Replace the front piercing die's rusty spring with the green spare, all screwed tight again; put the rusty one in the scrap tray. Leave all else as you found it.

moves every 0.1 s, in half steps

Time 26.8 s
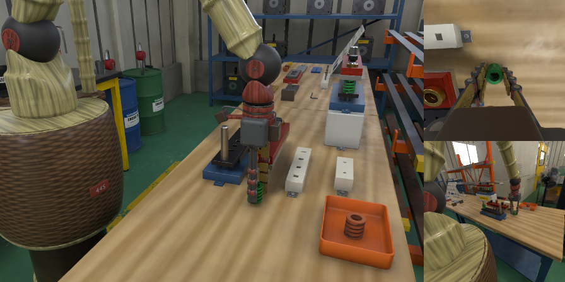C524 R528598415501600500464500407033e464450439

R498434500500500500500
R494420503
R489412515
R481412528
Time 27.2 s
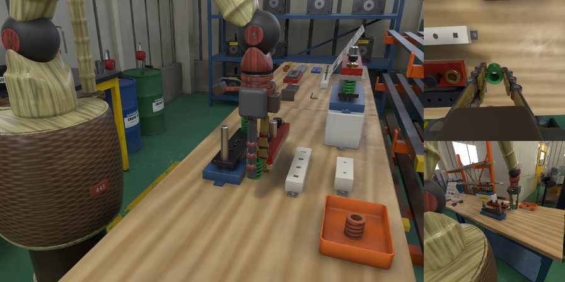C524 R526583417501600500464500407033e456441442

R474414542
R469416553
R464428563
R460438569
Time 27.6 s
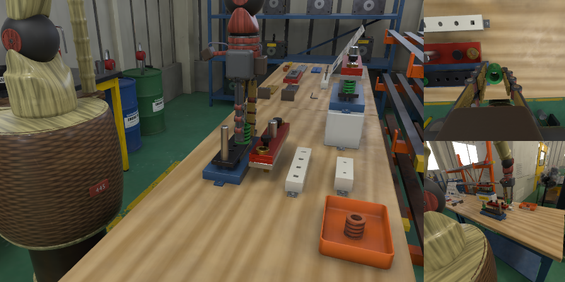C524 R520567429501600499464500407033e444430450

R457458572
R457474574
R462488563
R474494544
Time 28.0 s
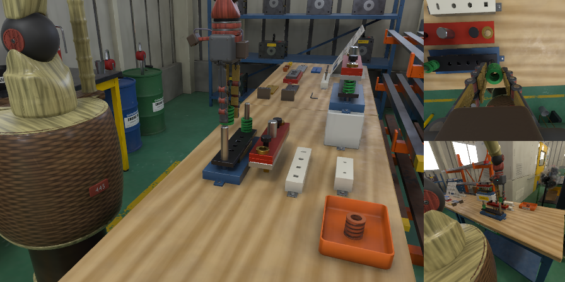C524 R512562443500600499464499407033e434424458

R486498521
hold
hold
hold
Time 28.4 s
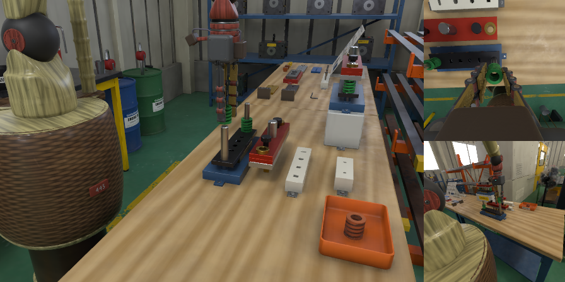C524 R511562444500600500464500407033e434424458

R494504501
R494512501
R496516502
R498512500
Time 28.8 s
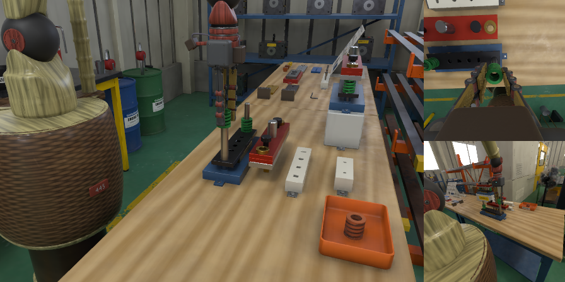C524 R511566445500600500464500407033e435425458

R496510500
R494510499
hold
hold
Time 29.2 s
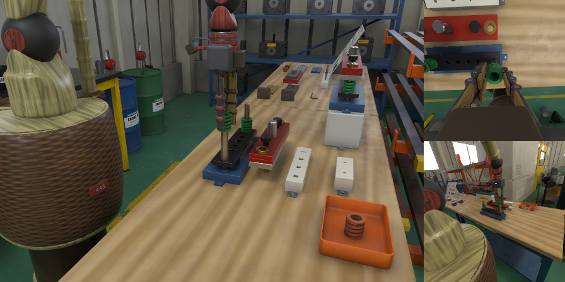C524 R511567445500600500464500407033e436426458

hold
R494518499
R494542499
R494568501
